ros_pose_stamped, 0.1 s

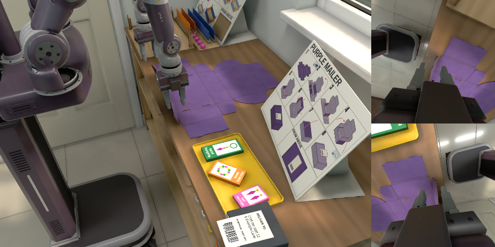R 391 -135 101, 2 1 -100, -100 5 -2, 40. L 387 218 100, -1 0 -100, 99 15 -1, 41. Base. Camera 180 -1038 793, 20 74 -65, 95 -31 -7
right_pose: {position: {x: 0.3911, y: -0.1352, z: 0.1007}, orientation: {x: -0.690, y: 0.724, z: -0.003, w: 0.007}}
right_gripper: {position: 0.0397}
left_pose: {position: {x: 0.3868, y: 0.2176, z: 0.0999}, orientation: {x: -0.652, y: -0.758, z: 0.003, w: 0.003}}
left_gripper: {position: 0.0405}
base: {forward: 0.0000, left: 0.0000, turn_left: 0.000}

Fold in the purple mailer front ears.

right_pose: {position: {x: 0.3802, y: -0.1400, z: 0.0988}, orientation: {x: -0.653, y: 0.757, z: -0.003, w: 0.002}}
left_pose: {position: {x: 0.3867, y: 0.2176, z: 0.0995}, orientation: {x: -0.652, y: -0.758, z: 0.003, w: 0.003}}
